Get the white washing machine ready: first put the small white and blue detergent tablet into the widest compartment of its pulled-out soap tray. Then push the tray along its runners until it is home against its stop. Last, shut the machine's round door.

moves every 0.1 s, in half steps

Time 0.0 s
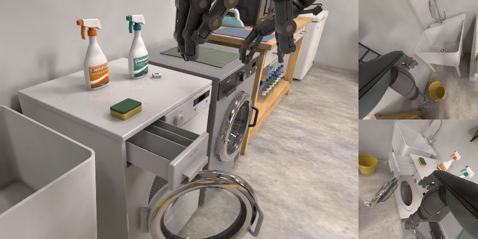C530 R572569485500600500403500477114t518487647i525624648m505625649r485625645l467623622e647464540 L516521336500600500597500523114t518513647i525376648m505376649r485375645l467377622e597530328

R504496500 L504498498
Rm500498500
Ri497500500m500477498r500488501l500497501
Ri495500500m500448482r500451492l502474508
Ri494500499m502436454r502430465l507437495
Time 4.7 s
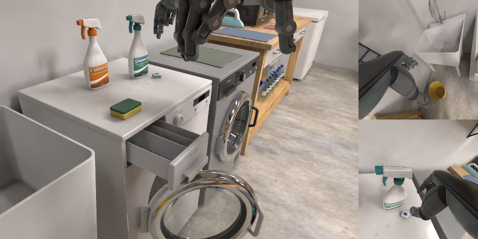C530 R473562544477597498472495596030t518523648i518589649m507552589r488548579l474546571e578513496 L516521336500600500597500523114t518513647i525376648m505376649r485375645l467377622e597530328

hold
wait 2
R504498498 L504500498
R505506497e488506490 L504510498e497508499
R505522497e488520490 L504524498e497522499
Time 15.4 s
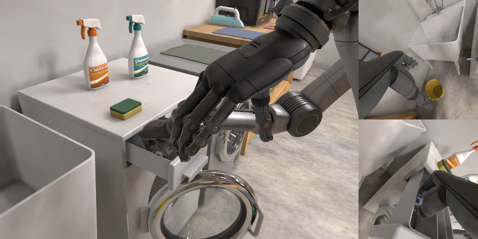C530 R483632421503596527415488552016t517529648i518571650m508553575r488551566l474550560e585589423 L516556336500600500597500523114t518513647i525376648m505376649r485375645l467377622e597565328

R504514498t501511498i502490497
Rt501508499i501492498
Rt501503499i501497499
Rt501500500i500499500
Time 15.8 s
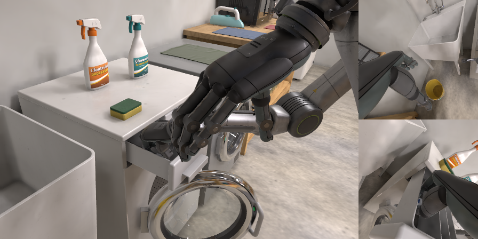C530 R483633421503596527415488552017t517528648i519572650m508553575r488551566l474550560e586590423 L516556336500600500597500523114t518513647i525376648m505376649r485375645l467377622e597565328

Rt501499500i500500499
Rt500499500
Rt500499500i500501500
Rt500497500i499503500
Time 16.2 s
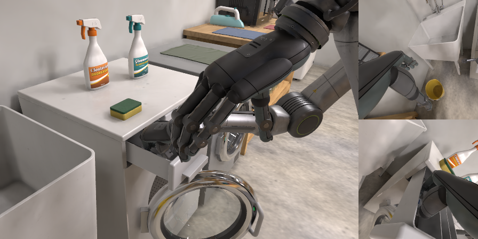C530 R483633421503596527415488552020t517526648i519574650m508553575r488551566l474550560e586590423 L516556336500600500597500523114t518513647i525376648m505376649r485375645l467377622e597565328

Rt500494500i499509500m500499503r500498503l501498502
Rt500493500i499513500m500499505r500499504l500499504
Ri500511500m500497507r500498508l501497505
Rt500499500m500499508l501499506
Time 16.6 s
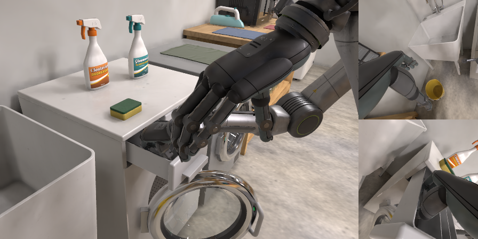C530 R483633421503596527415488552031t517519648i518586650m508551581r488549573l474547565e586590423 L516556336500600500597500523114t518513647i525376648m505376649r485375645l467377622e597565328

Rt500501500m500500508r500500504l500500504
Rt501503500r500500502l500500503
Rr500500502l500500502
Rt500503500m500501501r500500502
Rr500500502l501500502
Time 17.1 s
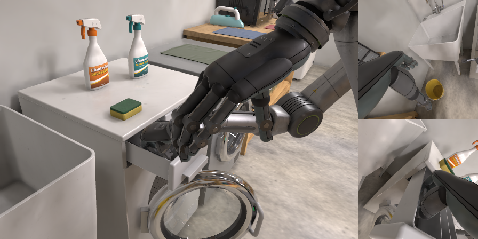C530 R483633421503596527415488552029t518523648i518588650m508552588r488549577l474547570e586590423 L516556336500600500597500523114t518513647i525376648m505376649r485375645l467377622e597565328

Rm500500501r500499501
Rr500499501
R502494499r500499501
R502476499
R502454499
R502424499
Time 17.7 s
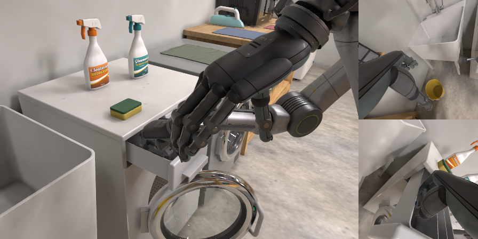C530 R483630421502596527415488552028t518524648i518588650m508552588r488548579l475547571e585589423 L516556336500600500597500523114t518513647i525376648m505376649r485375645l467377622e597565328

R505402497498498501500t500503500i500497500
R525396487493498504500t500506500i500494500
R549404472489496508500t500506500i500494500
R579430457481496512500t500506500i500494500
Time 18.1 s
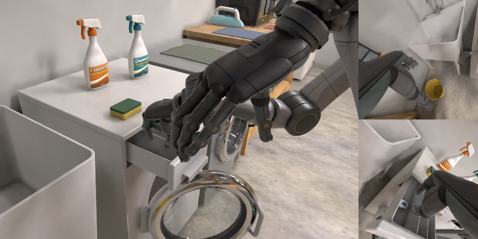C530 R486613418499597523415487551021t518529648i518583650m508552588r488548579l475547571e586590424 L516556336500600500597500523114t518513647i525376648m505376649r485375645l467377622e597565328

R599454448476494515500t500505500i500494500
R613480448472494515500t500505500i500494500
R617498452469496514500t500506500i500493500
R617524460468496512500t500505500i500493500
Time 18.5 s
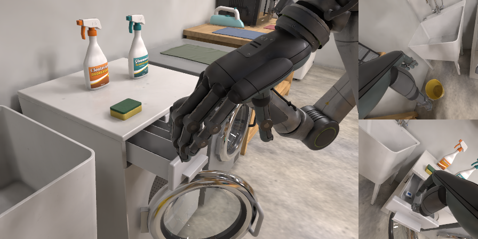C530 R504607409489599506414487550011t518535648i518576650m508552588r488548579l475547571e602601421 L516556336500600500597500523114t518513647i525376648m505376649r485375645l467377622e597565328

R613546466468496512500t500506500i501493500
R602572476470496511500t500506500i501493500
R589590485470498511500t500506500i501493500
R574606495472498508500t500506500i501493500
